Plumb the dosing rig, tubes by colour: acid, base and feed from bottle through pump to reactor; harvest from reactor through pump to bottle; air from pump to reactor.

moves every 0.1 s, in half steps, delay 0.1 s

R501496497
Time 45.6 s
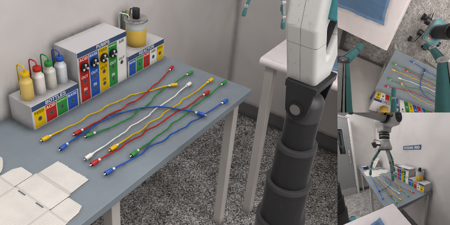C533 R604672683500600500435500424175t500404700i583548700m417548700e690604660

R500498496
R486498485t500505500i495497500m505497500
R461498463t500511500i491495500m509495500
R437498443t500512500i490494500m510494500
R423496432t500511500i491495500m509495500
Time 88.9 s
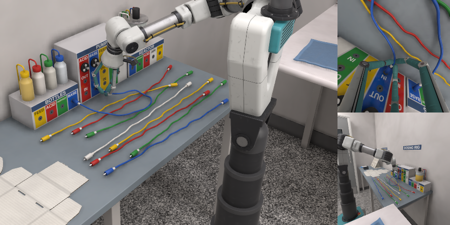C533 R449741651479596517445502417002t500494699i508505699m499507696e552649657

R485494511m528477481
R483492512m523479484
R481490513
hold
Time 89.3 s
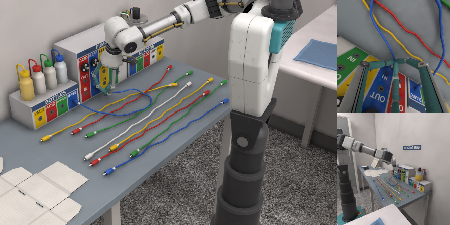C533 R448742652479596516445502417001t500495699i508505699m504505693e550649657

R482492510
hold
hold
Ri459476475
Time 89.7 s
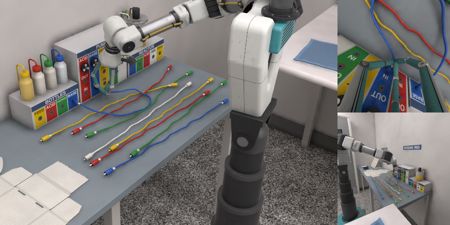C533 R447742653479596517445502417001t500495699i508505699m504505694e550649657

hold
R492492502t500527488i466480482m515484490
R499494498t500522491i473484487m509487494
R505496496t500518493i477487490m505490497
R506498494t500511496i486492494m496495501
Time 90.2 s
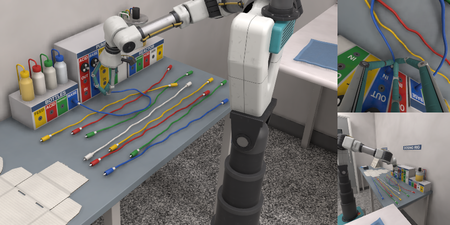C533 R448742652479596517445502417001t500495699i509505699m504505694e551650657

R507498496501500502500t500508498i490495497m492497503
hold
Rt500509497
Rt500510497i489494496m494496502
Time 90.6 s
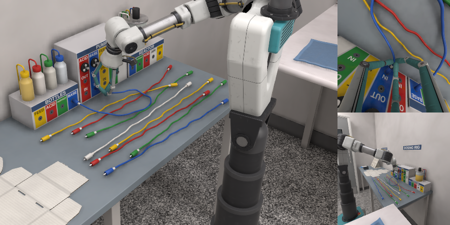C533 R448742652478596517445502417002t500494700i509505700m502506694e552650657

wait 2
Ri488493496
Rm495497502
Rt500504498i493496497m492499503
Rt500493499i502501498m486503504
R502496499t500486499i508505499m481505505
Rt500486499i509505499m480505504
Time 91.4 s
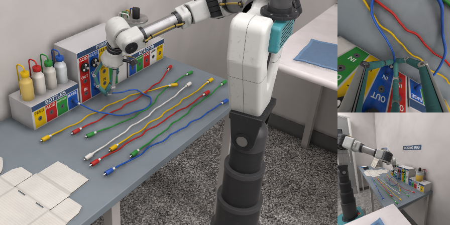C533 R448742652478596517445502417006t500490700i510506699m498507696e552650657

R502486499t500492500m482503504e501488504
R504476494500498500500t500498500m489500502
R504462486501490497500m490500502
R505458477502480493500m496499500
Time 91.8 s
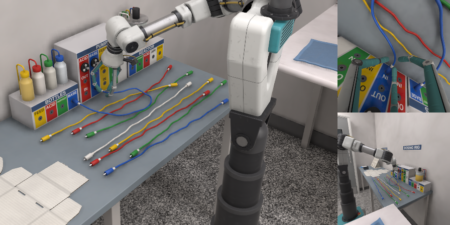C533 R449740652478596517445502416031t500479699i518510699m478511700e553647658

R502464468503468491500m504499499
R498474463504460486500m506499499
R495484459504454486500
R495492459504454486500m503500500
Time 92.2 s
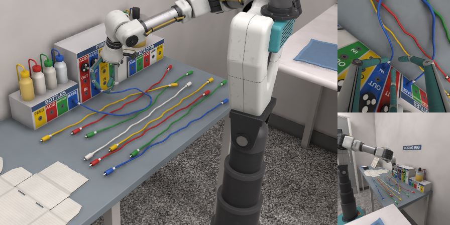C533 R449735647480597515461506408030t500479699i518510699m480510700e550644658

R495496459502452487500
R495498459502452487500
R495498459502452487500
R495498459502454487500
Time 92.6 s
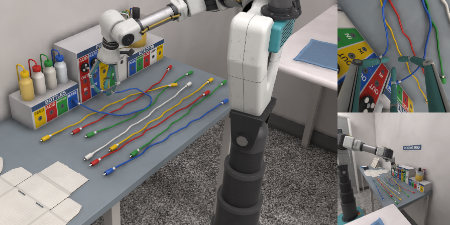C533 R449734640485598511492510401028t500479699i518510699m482510700e546643657

R495498459503454489500
R495498459501452489500
R495500459501452489500e473488490
R495500459499452490500
